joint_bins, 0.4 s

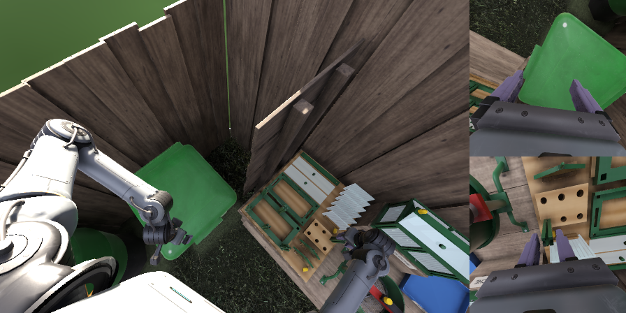R joints 4 3 24 79 -10 -84 4, 420 -409 141, 0 0 -100, 31 95 0, 34. L joints 51 57 -120 136 -49 -58 152, 110 230 235, 0 0 -100, 0 100 0, 94. Torso joints 760. Base. Camera 211 28 1019, 35 19 -92, 48 -88 0

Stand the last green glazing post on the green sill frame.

128 129 127 123 129 132 128 93 128 128 128 128 128 128 128 255 128 128 128 128
